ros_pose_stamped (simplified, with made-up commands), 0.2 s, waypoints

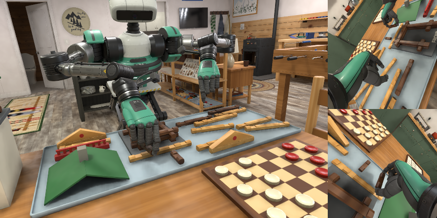R 714 -171 58, 0 -1 -100, 99 16 0, 32, tips 15 14 124, 15 79 125, 6 44 67, -9 40 59, -21 39 53. L 571 105 120, 0 0 -100, -82 57 0, 13, tips 15 -27 124, 15 -67 125, 7 -43 74, -10 -40 66, -21 -40 59. Base. Camera 1216 -326 340, -88 36 -32, 40 91 -6
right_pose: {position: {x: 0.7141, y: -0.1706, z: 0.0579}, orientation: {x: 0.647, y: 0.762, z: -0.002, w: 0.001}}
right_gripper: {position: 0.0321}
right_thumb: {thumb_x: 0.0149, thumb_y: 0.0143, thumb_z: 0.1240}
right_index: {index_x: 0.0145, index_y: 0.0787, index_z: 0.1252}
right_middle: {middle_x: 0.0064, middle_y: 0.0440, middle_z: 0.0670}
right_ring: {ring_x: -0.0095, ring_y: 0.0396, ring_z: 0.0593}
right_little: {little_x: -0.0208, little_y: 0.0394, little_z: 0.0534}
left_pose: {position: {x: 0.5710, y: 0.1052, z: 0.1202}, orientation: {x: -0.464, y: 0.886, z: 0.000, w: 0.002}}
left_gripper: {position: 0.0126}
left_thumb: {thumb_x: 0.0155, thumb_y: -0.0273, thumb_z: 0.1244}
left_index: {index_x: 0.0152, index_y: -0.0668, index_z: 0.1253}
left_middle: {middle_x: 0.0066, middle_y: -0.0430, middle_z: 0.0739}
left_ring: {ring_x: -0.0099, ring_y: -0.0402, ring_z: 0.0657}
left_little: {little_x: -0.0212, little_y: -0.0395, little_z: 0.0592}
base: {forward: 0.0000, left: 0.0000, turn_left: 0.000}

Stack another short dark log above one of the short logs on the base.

right_pose: {position: {x: 0.6775, y: -0.1545, z: 0.0779}, orientation: {x: 0.553, y: 0.833, z: 0.001, w: -0.001}}
right_gripper: {position: 0.0179}
right_thumb: {thumb_x: 0.0152, thumb_y: 0.0235, thumb_z: 0.1231}
right_index: {index_x: 0.0151, index_y: 0.0698, index_z: 0.1242}
right_middle: {middle_x: 0.0064, middle_y: 0.0440, middle_z: 0.0640}
right_ring: {ring_x: -0.0096, ring_y: 0.0398, ring_z: 0.0579}
right_little: {little_x: -0.0208, little_y: 0.0404, little_z: 0.0514}
left_pose: {position: {x: 0.5713, y: 0.1051, z: 0.1194}, orientation: {x: -0.469, y: 0.883, z: 0.000, w: 0.001}}
left_gripper: {position: 0.0131}
left_thumb: {thumb_x: 0.0156, thumb_y: -0.0265, thumb_z: 0.1244}
left_index: {index_x: 0.0153, index_y: -0.0666, index_z: 0.1252}
left_middle: {middle_x: 0.0066, middle_y: -0.0434, middle_z: 0.0733}
left_ring: {ring_x: -0.0100, ring_y: -0.0411, ring_z: 0.0648}
left_little: {little_x: -0.0209, little_y: -0.0396, little_z: 0.0593}
base: {forward: -0.0001, left: 0.0004, turn_left: 0.000}
